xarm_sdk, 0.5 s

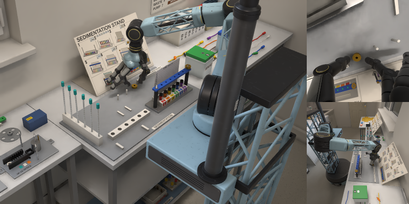R 667 -254 832, -1 1 -100, 42 91 0, 41, tips 0 -34 176, 30 124 157, 0 31 178, -30 122 159. Camera -419 969 1952, 49 -63 -60, -76 -65 6
arm.set_servo_cartesian([667.1, -254.4, 832.5, 179.7, -0.5, 155.3])
arm.set_gripper_position(230)
arm.move_thumb(0.0, -33.5, 175.6)
arm.move_index(30.3, 123.9, 157.4)
arm.move_middle(0.0, 31.0, 177.9)
arm.move_ring(-30.3, 122.2, 159.2)

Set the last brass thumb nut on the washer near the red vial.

arm.set_servo_cartesian([668.7, -256.5, 826.1, 179.7, -0.5, 155.3])
arm.set_gripper_position(181)
arm.move_thumb(0.0, -30.5, 175.1)
arm.move_index(30.3, 123.8, 157.5)
arm.move_middle(0.0, 26.9, 177.3)
arm.move_ring(-30.3, 123.2, 157.8)
